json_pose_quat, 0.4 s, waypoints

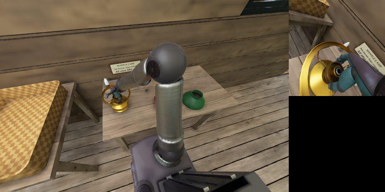R 515 201 130, 0 -1 -100, 90 44 0, 66, tips 15 6 125, 24 87 126, 6 87 125, -10 42 56, -22 42 51. Base. Head -17 52. Camera 14 133 729, 59 -18 -79, -29 -96 0
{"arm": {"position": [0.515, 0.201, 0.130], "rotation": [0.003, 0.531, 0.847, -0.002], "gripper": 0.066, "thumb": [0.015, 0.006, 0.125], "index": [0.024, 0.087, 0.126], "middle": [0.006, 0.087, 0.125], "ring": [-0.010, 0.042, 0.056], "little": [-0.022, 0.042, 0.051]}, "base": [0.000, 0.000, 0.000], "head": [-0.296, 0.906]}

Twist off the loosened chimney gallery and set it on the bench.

{"arm": {"position": [0.515, 0.200, 0.131], "rotation": [-0.002, 0.295, 0.955, -0.001], "gripper": 0.051, "thumb": [0.016, 0.051, 0.115], "index": [0.022, 0.064, 0.123], "middle": [0.006, 0.062, 0.119], "ring": [-0.011, 0.042, 0.057], "little": [-0.021, 0.041, 0.051]}, "head": [-0.295, 0.905]}
